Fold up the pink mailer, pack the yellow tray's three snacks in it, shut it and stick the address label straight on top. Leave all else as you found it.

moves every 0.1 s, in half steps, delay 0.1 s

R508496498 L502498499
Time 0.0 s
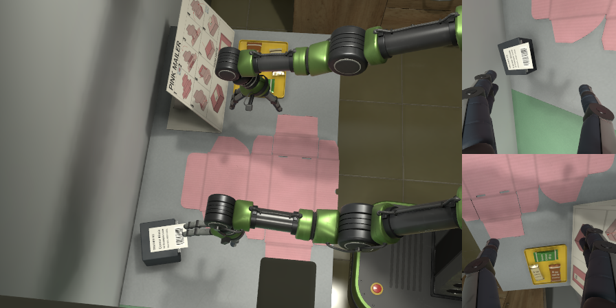C565 R497918484500600500401500516126t500425646i512574647m488574647e560832473 L462916377453588508587548485126t500575645i512426647m488426647e559854361

B496497502
B486488505
B474478510
R516492504 B466471513
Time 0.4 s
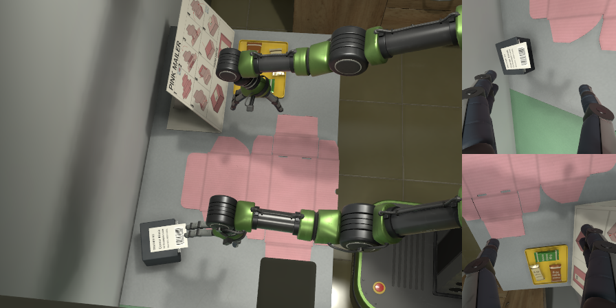C565 R500919484501600500401501515126t500425646i512574647m488574647e565832475 L466918377453588507587547487126t500575645i512426647m488426647e565854363

B465471514
B471476511
B484487506
hold
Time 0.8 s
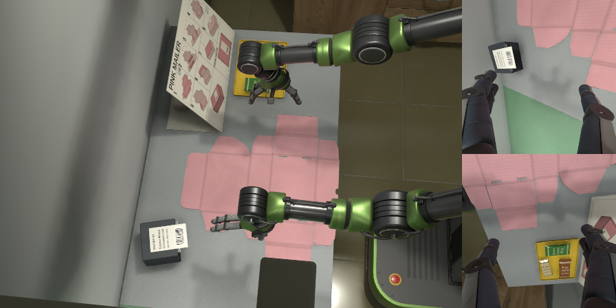C565 R514917489499600499401499512126t500425646i512574647m488574647e575831480 L484914381452587505587548489126t500575645i512426647m488426647e579853368

L485512489
hold
hold
hold
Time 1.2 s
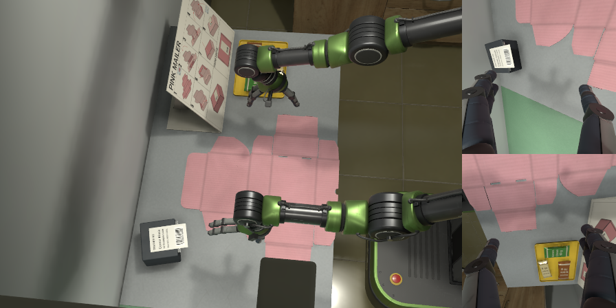C565 R510919487501600500401501512126t500425646i512574647m488574647e574831480 L480918378453588506588547489126t500575645i512426647m488426647e579853367

hold
hold
hold
hold
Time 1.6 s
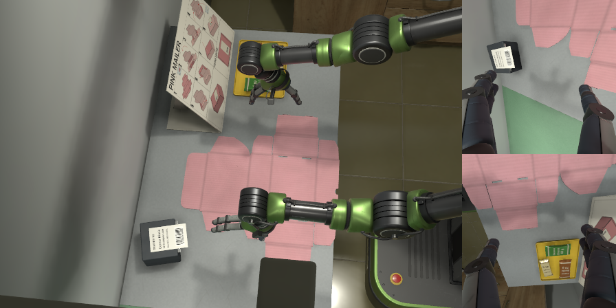C565 R512918488500600500401500512126t500425646i512574647m488574647e575831480 L482916380452588505587548489126t500575645i512426647m488426647e579853368

hold
hold
hold
R506506501500498508500 L508496500501504504500
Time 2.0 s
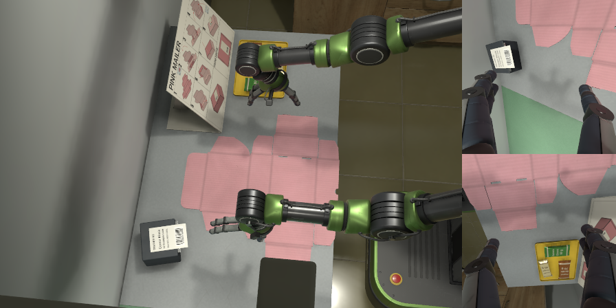C565 R511918488500600500401500512126t500425646i512574647m488574647e575831480 L481917379453588506587548489126t500575645i512426647m488426647e579853368

R504508499499496511500 L508498500502506508500
R504508499
hold
R504498499 L502498500500502502500
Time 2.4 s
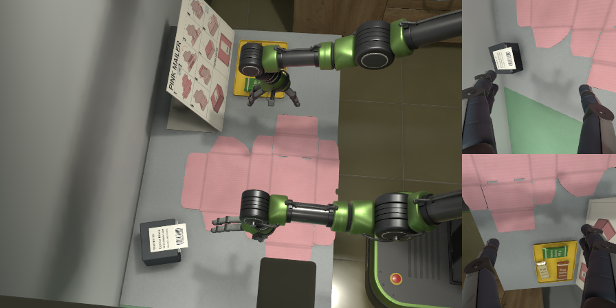C565 R511920488496600499401496510126t500425646i512574647m488574647e578837479 L482916379450586508585551487126t500575645i512426647m488426647e581856367

hold
hold
hold
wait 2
L504498501
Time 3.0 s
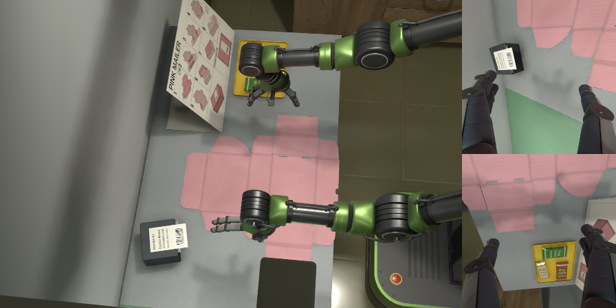C565 R511920488496600499401496510126t500425646i512574647m488574647e578837479 L482916379450586508585551487126t500575645i512426647m488426647e582856367

L506498501
hold
hold
hold
R502518500499494515500 L506498499504506507500
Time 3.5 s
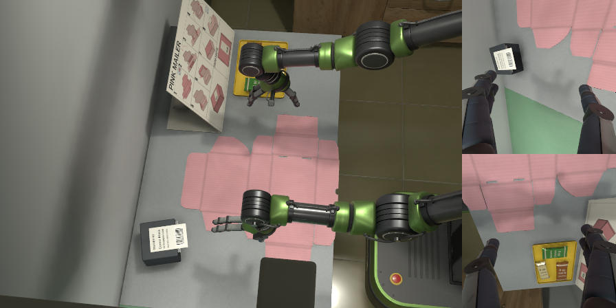C565 R511920488496600499401496510126t500425646i512574647m488574647e578836479 L483916380450586508585551487126t500575645i512426647m488426647e582856367

R498540499496488528500 L510500500507514513500
R498552499495482540500 L514504499509518518500
R495546497494480545500 L515502501509520520500
R495530497495480547500 L514504499508520523500
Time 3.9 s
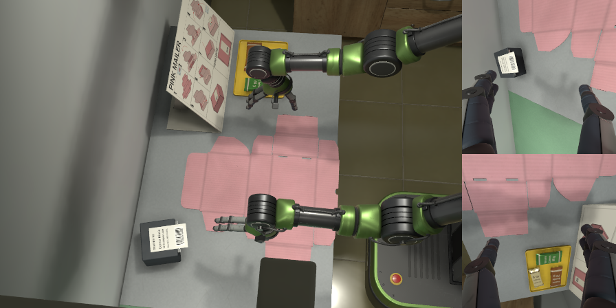C565 R510926488482598497402482504126t500425646i512574647m488574647e585845479 L483917380445582514581557483126t500575645i512426647m488426647e586859366

R493514498493480547500 L514504499508522523500
R491498498493480545500 L514506499510522522500
R491486498493480545500 L513504501510522522500
R491480498494480545500 L513504501510522522500
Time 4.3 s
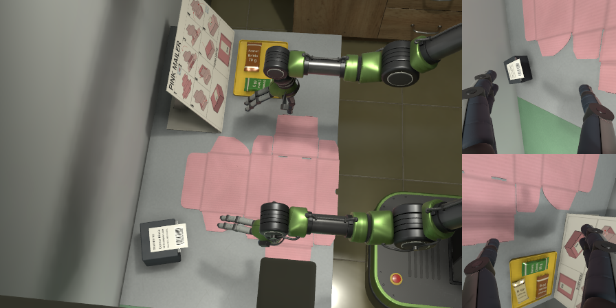C565 R508928487459590490409458495126t500425646i512574647m488574647e599858478 L485917380438574525571567477126t500575645i512426647m488426647e593864364

R491478498495480547500 L512504499510520522500
R492476500495480547500 L514506499510520522500
R491476498493478547500 L512504499510520522500
R489476499493478545500 L513504501508522523500
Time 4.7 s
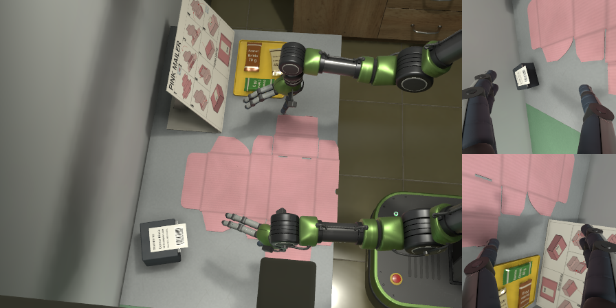C565 R505924487437575480426434486126t500425646i512574647m488574647e612867478 L487918380433563538557577473126t500575645i512426647m488426647e601869361

R489478499493480545500 L512504499508520523500
R490478500494480545500 L513506501509520520500
R489480499494482543500 L512506499509520520500
R494484499497486532500
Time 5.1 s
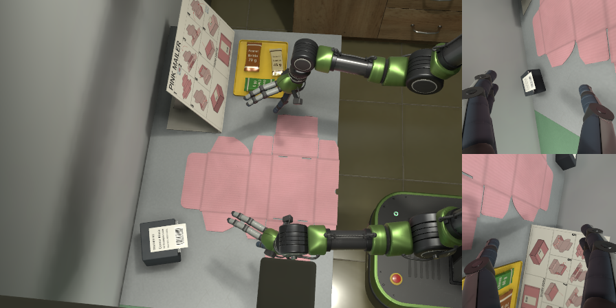C565 R502920486424557469447418481126t500425646i512574647m488574647e620871479 L489919381431553549545585471126t500575645i512426647m488426647e606871359

R498490499498492519500
R500494500 L504500499501502504500
hold
hold
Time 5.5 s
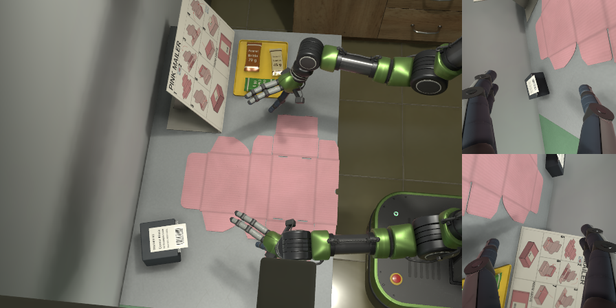C565 R502919486420550466454413480126t500425646i512574647m488574647e622871479 L489919381431550552540587471126t500575645i512426647m488426647e608872359

hold
hold
hold
R504498499
R504496499
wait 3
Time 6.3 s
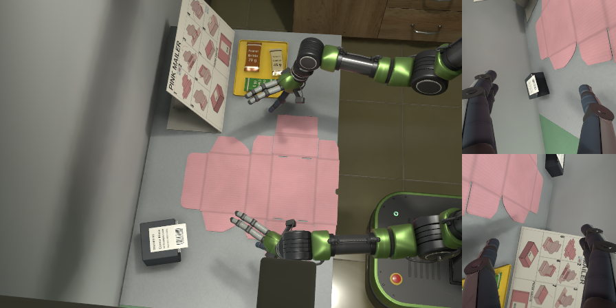C565 R502919486420550466454413480126t500425646i512574647m488574647e622872479 L489919381430550552540587471126t500575645i512426647m488426647e608872359

R502500500
R502510500e496510501 L502508500e494508499
R502526500e496526501 L502524500e494524499
R502544500e496542501 L502544500e494542499
R502556500e496552501 L502556500e496552499
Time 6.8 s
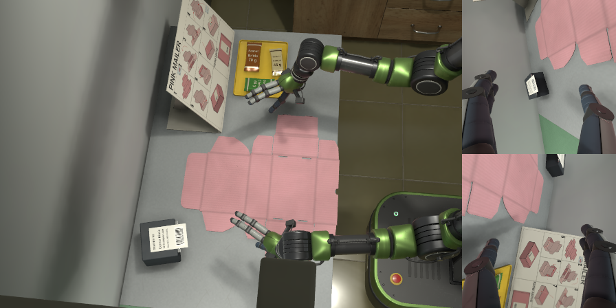C565 R502921486420550466454413480126t500425646i512574647m488574647e622875479 L489922381430550552540587471126t500575645i512426647m488426647e608875359

R502558500e496556501 L502560500e496554499
R502550500e498556500 L502550501e496554501
R502532501e498540500 L502534501e496540501
hold
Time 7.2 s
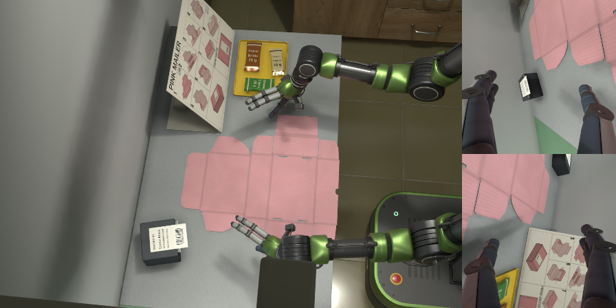C565 R502931486420550466454413480126t500425646i512574647m488574647e622884479 L489931381430550552540587471126t500575645i512426647m488426647e608884359

hold
R504500499
L502498500
hold
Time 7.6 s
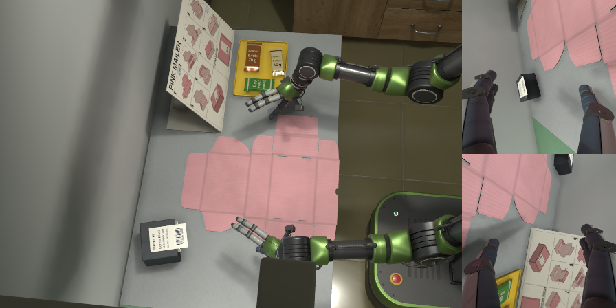C565 R502932486420550466454413480126t500425646i512574647m488574647e622884479 L489932381430550552540587471126t500575645i512426647m488426647e608884359

hold
R498532500 L502530500500502500500
R498562499498500500500 L502560500
R504572499 L510570498
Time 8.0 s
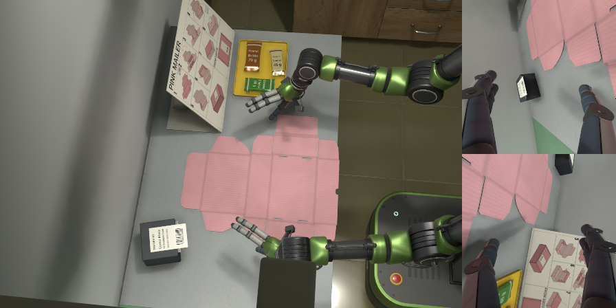C565 R502936486420550466454413480126t500425646i512574647m488574647e621884479 L489936381431550552540587470126t500575645i512426647m488426647e607884359

R516556498 L520554497
R540532496 L542530494
R562514493 L564512492
R588506489 L588504489
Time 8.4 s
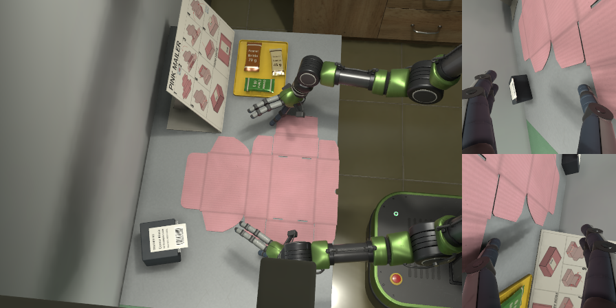C565 R506943486420549466455413481126t500429647i512574647m488574647e625885478 L494943380431550552540587470126t500572647i512426647m488426647e611886359

R602504487t500495498 L602502487
R608502486500500498500t500493497 L606502488t500505498
R606502486 L604502489
R592502488t500492497 L590502490t500506498
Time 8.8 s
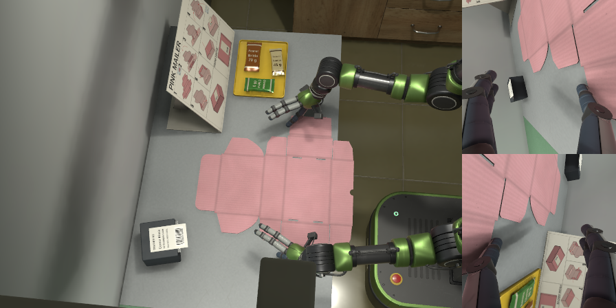C565 R522943484420550466454413480126t500429647i512574647m488574647e640890474 L509943378431550552540587470126t500572647i512426647m488426647e627890359

R576504490t500492497 L574502492t500506497
R550504492t500491496 L548502494t500507497
Rt500491496
Rt500490495 Lt500507497
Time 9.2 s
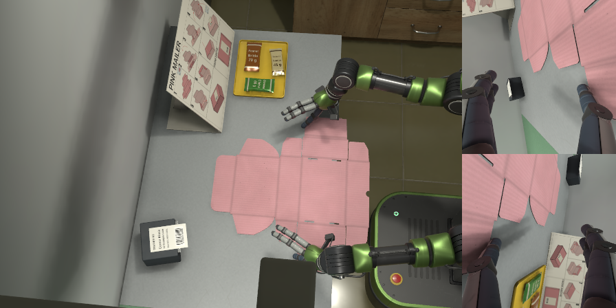C565 R531942482420550466454413480126t500428647i512574647m488574647e649891472 L518942377431550552540587470126t500573646i512426647m488426647e636891359

L506504501t500507497
Rt500489495 Lt500508496
Rt500489495
R504504499500494502500t500504498i500492500m500492500 L509496502505496495500
R498502499502484508500t500509499i500488500m500488500 L514482505516490488500t500509496
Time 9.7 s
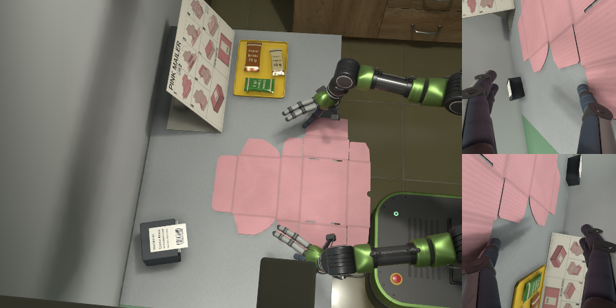C565 R531942482420550466454413480126t500427646i512573647m488573647e649891472 L519942377431550552540587470126t500573646i512426647m488426647e636891359

R491500496503474514500t500510499i500489500m500489500 L521470509526484481500
R483492496502470518500t500511500i500490500m500490500 L526462512534482477500
R483492498502468518500t500503501i500499500m500499500 L533466517535480477500t500499500
R483490498504468517500t500513502i500491501m500491501 L546480520535480477500t500495502
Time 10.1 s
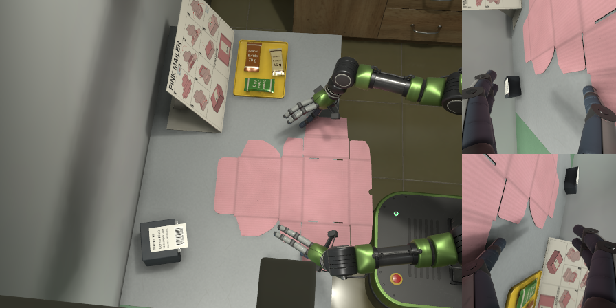C565 R529942482422545456463411474102t500440646i512559647m488559647e646891473 L522938378431549553550585486126t500581643i512426647m488426647e638891359

R483494496504466517500t500504500i500497500m500497500 L560496526535480477500t500494503
R482496494504466517500t500502499i500497499m500497499 L569508530536480477500
R484500492504466517500t500498499i500500499m500500499 L574516533536480479500
R484504492504466517500t500512500i500490500m500490500 L578520534536480479500
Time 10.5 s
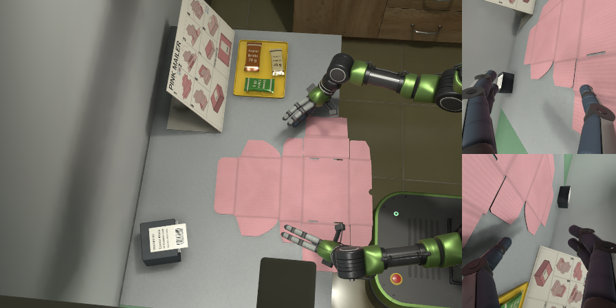C565 R526942481428539443478409466094t500444646i512555647m488555647e641890475 L531938382431548554561579508126t500576645i512426647m488426647e646891360

R483506490504466517500t500501500i500499500m500499500 L580520534536480479500
R483508490505468519500t500507500i500494500m500494500 L580520534536480477500
R483508490504468517500t500494499i500504499m500504499 L578520534535480477500
R483508490504468517500i500503500m500503500 L578520534536480477500
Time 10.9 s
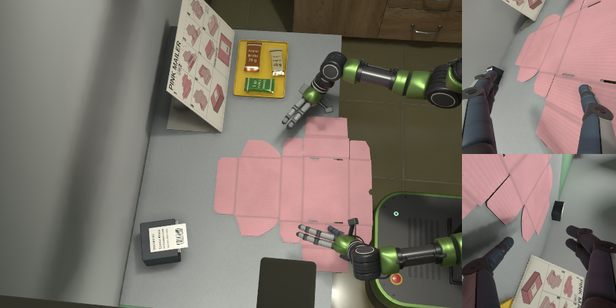C565 R523943479436533431494408461083t500450646i512550647m488550647e635888478 L543941388430546555568567531126t500575646i512426647m488426647e656890362

R483508488504466517500i500504500m500504500 L579522536535480477500
R483510488504466517500 L579522536535480477500
R483508488505466519500 L572530532532484480500
R483508488504468517500 L557540523527486485500
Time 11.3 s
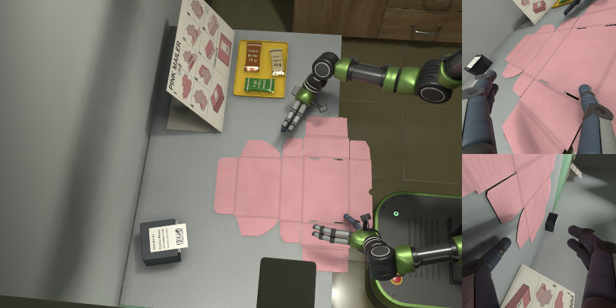C565 R521944477446530421509409460092t500445645i512554647m488554647e629886481 L554944393430544556571552548126t500575646i512426647m488426647e664888362

R483508488504468517500 L539550515518492489500
R483508488504466517500 L522556507
R483506473504472516500 L511546503
R485504446502482510500 L504530501
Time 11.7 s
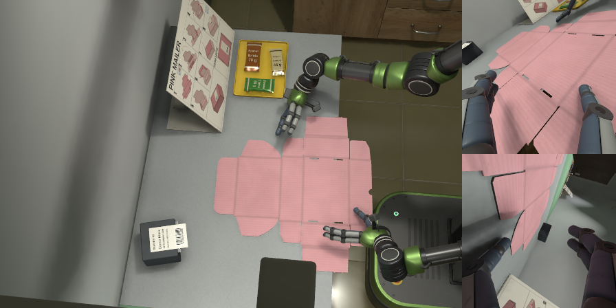C565 R518946474460526412527412462092t500445645i512554647m488554647e617881486 L562952397430543557571540558126t500574646i512426647m488426647e667888362

R489500420
R491498405
R492496401 Lt500501499
R492498399 L501500498
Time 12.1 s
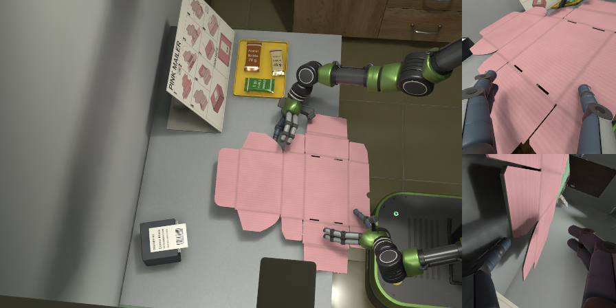C565 R516946462465526410532413463092t500445645i512554647m488554647e617882481 L562955397430543557571539558126t500574646i512426647m488426647e667888362

R492498418 L498482499500498502500
R495498448 L491448498
R498496476 L470432497502494500500
L441442496503488497500
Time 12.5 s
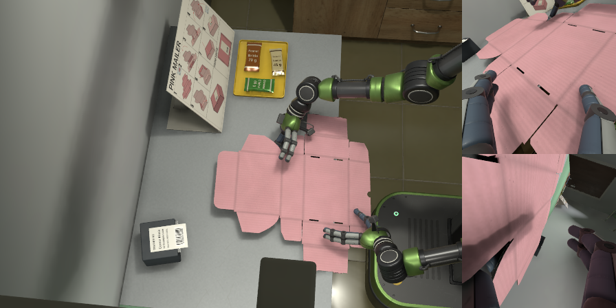C565 R514946450464526410532413462092t500445645i512554647m488554647e618883477 L561951396429542557571540559126t500576645i512426647m488426647e668887362

L414468492505482497500
R502498500 L395488491505478497500
L388500488505478497500
R502496500 L386504489505476497500
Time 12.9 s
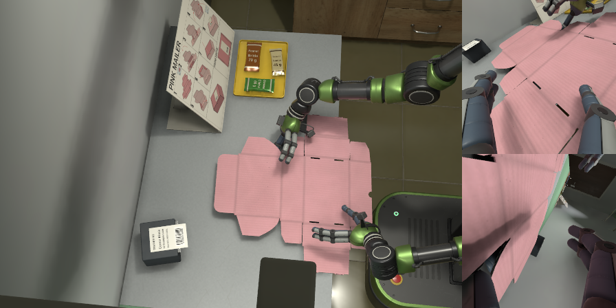C565 R514946450464526410532413463092t500445645i512554647m488554647e618883477 L550945396426542552566537565126t500575645i512426647m488426647e662889361

L407502490505480497500
L441500494
hold
hold
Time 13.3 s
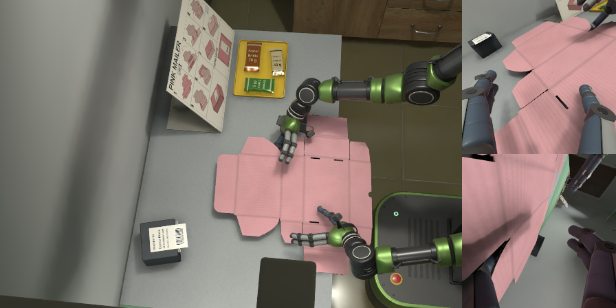C565 R514945450464526410532413463092t500445645i512554647m488554647e618883477 L533946394421543544559534573126t500575645i512426647m488426647e649891360

hold
hold
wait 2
L502500500
Rt500499501 L500500500
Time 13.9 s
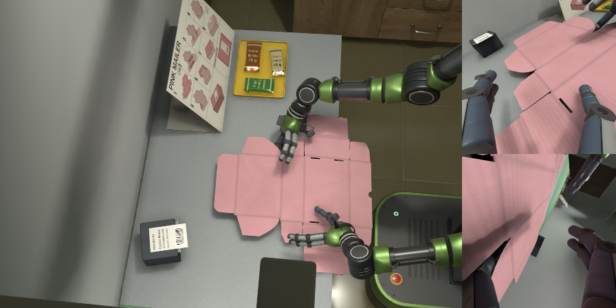C565 R514945450464525410532413463092t500444645i512554647m488554647e618883477 L532946394421543544559534574126t500575645i512426647m488426647e649891360

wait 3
Rt500501500
hold
Rt500501499 L502500500
R501498496500498500500t500501499 L503512497500498500500
R502498493500496500500 L505524495500496500500
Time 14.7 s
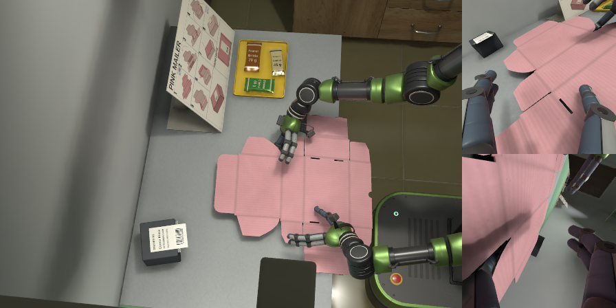C565 R514945450464526410532413463092t500445646i512554647m488554647e618883477 L532947394421543544559534574126t500575645i512426647m488426647e649891360

R503498489 L504534493500494500500
R505498486500494500500 L504540491
R505498486 L504540491500494502500
R505496488499494502500 L506540490t500499501
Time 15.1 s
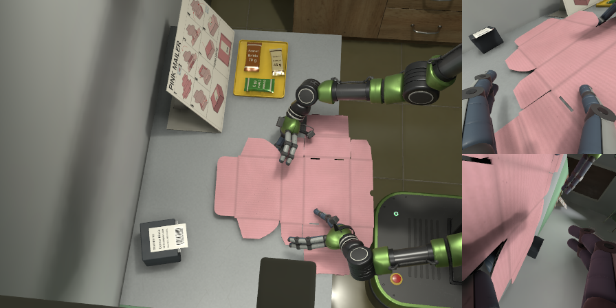C565 R515945448467525409533413464093t500444645i512554647m488554647e617883477 L532952393420542542557533576126t500576645i512426647m488426647e648891360

R510482498487490507500 L506536492496496501500
R516468506476484512500
R520458514466478514500t500503501
R525456519463474515500t500504501
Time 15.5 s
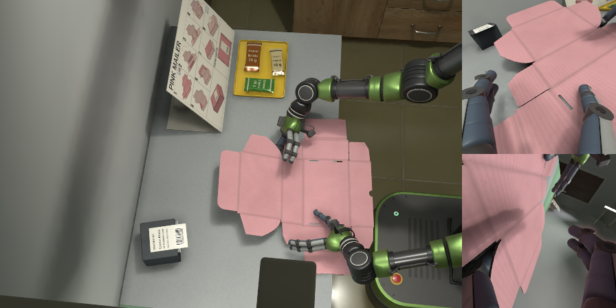C565 R517942448471517406538412472095t500442645i512554647m488554647e616882478 L533953392420541543556529578126t500575646i512426647m488426647e647891360

R530454520463470517500
R533454519467468518500t500505502
R545452514481464521500t500506502
R556450509496462524500
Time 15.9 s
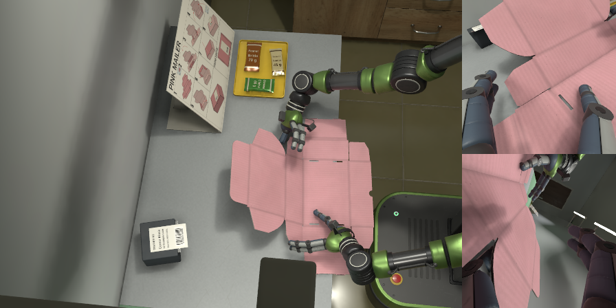C565 R523934451489495401550414499095t500442646i512554647m488554647e607876485 L533953392420541543556527578126t500575646i512426647m488426647e646891360

R568452502509464527500t500507501
R580460497515468529500
R585472494516476533500t500506500
R584484492514484534500t500506500 L504524499483502506500
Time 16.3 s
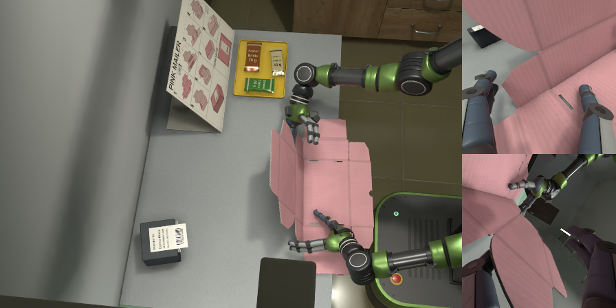C565 R535928451508501400563423504092t500444646i512554647m488554647e618882482 L533953392420541543556527578126t500575645i512426647m488426647e646891360

R562492493508492525500 L499524504483514506500
R536496495503496514500 L492522510482530509500
L487520515480542511500
Rt500503500 L486520518480548511500
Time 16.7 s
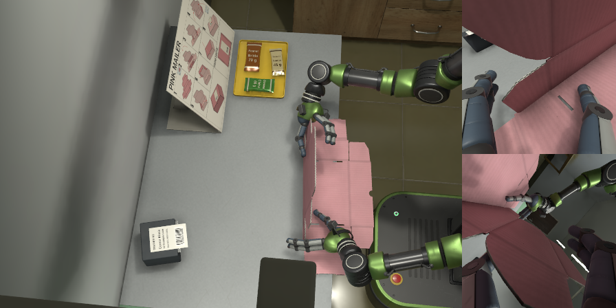C565 R543927451511506401571430504090t500447646i512554647m488554647e627886480 L531953394425540552565529570126t500573647i512426647m488426647e640891360

Rt500502500 L484520520481550513500t500503499
L484520520481552513500
Rt500501500 L485520522481552513500t500505498
Rt500501500 L485520522481552513500t500506497
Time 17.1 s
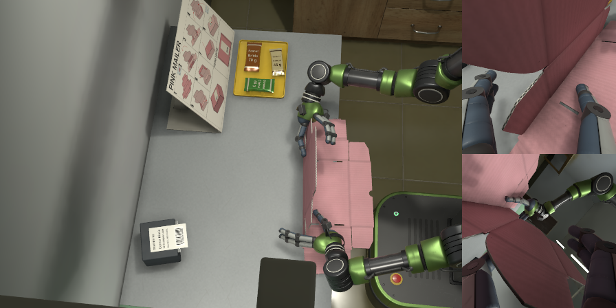C565 R543927451511506401571430504090t500447646i512554647m488554647e627886480 L528952397441539571580533549126t500571647i512426647m488426647e625889358

Rt500501500 L485520522481550515500t500507497
Rt500501500 L486520520481548515500t500509496
Rt500500499 L491522515483536514500t500509496
Rt500499500 Lt500510496
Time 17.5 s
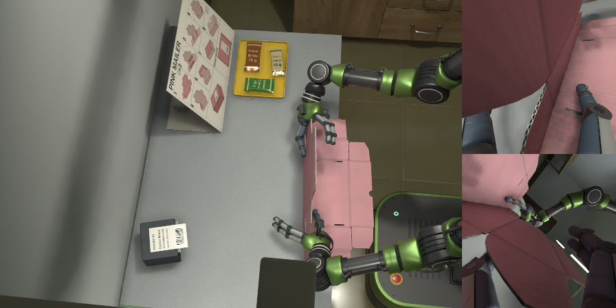C565 R543927451511506401571430504091t500446645i512554647m488554647e627886480 L526951402460540582589536527126t500571647i512426647m488426647e610885357

Lt500510495
L505524497t500510495
Lt500511495
Lt500512495
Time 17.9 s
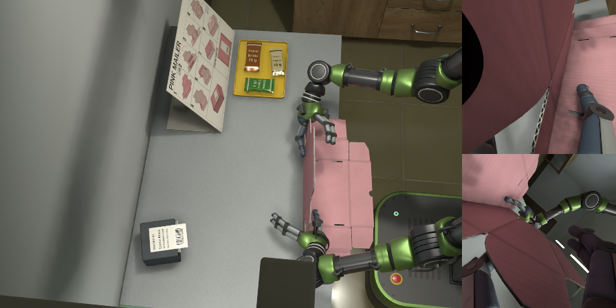C565 R543927451511506401571430504092t500445645i512554647m488554647e627886480 L526951402462540583590536524126t500572646i512426647m488426647e608884357

Li500503500m500503500
Li500516504m500516504
Li500521506m500521506
Li500521504m500521504
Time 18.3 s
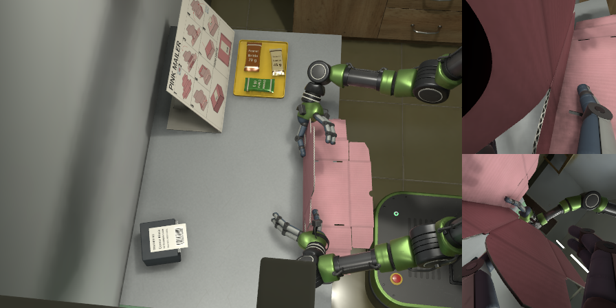C565 R543927451511506401571430504092t500445645i512554647m488554647e627886480 L525951402462541583590536524121t500573646i512434649m488434649e608884357

Li500521503m500521503
Li500522501m500522501
Li500521500m500521500
Li500521498m500521498
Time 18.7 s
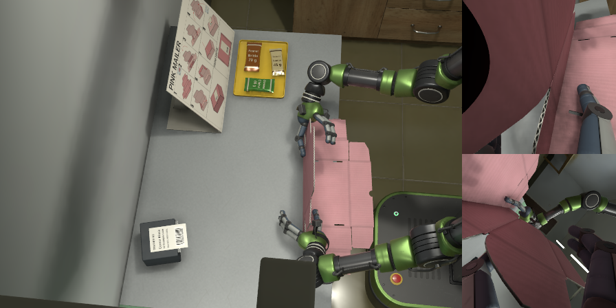C565 R543927451511506401571430504092t500445645i512554647m488554647e627886480 L525951402462541583590536524095t500573647i512460653m488460653e608884357

Li500521497m500521497
Li500520496m500520496
Li500520494m500520494
Li500518493m500519493
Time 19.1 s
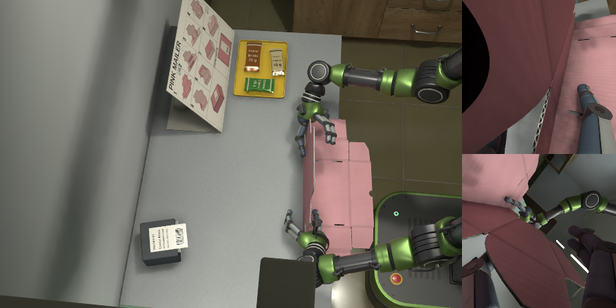C565 R543927451511506401571430504092t500445645i512554647m488554647e627886480 L525951402462541583590536524068t500573647i512488648m488488648e608884357

Li500514494m500516493
Li500510494m500511493
R499502502501502498500 Li500507494m500507494
R485508531507512494500 Li500505495m500505495
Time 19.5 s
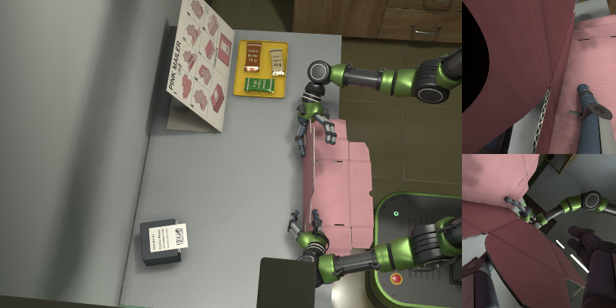C565 R543927451511506401571430504092t500445645i512554647m488554647e627886480 L525951402462541583590536524052t500573647i512503640m488504640e608884357

R471518559512524489500t500501501 Li500504495m500505495
R468530572517534486500 Li500504495m500504494
R473544564518540483500 Li500503496m500504495
R484554545520542481500t500502500 Li500502497m500503495
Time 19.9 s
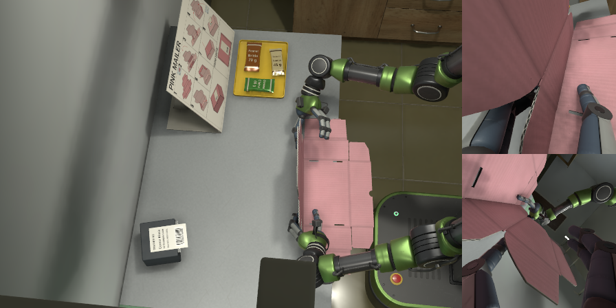C565 R539930459499511401567426491092t500445646i512554647m488554647e627886481 L525951402462541583590536524048t500573646i512506636m488509634e608884357

R496560528520540483500t500500499 Li500504494m500503495
R519554512517534486500 Li500506493m500502496
R544542502514526488500 Li500507492m500502495
R562524493t500499500 Li500509492m500502494
